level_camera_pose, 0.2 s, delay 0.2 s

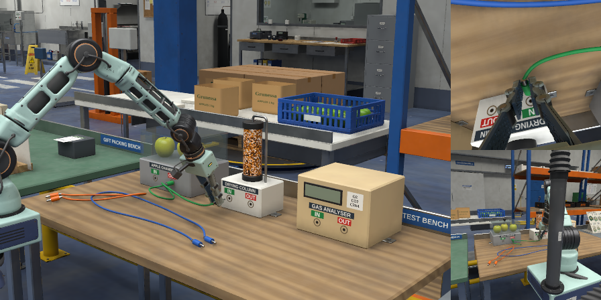R -29 599 1908, 33 88 35, -73 0 68, 14. Base. Camera 651, 0 22 97, 100 0 0
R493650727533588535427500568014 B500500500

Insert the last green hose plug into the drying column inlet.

R496650729534587536427500568000
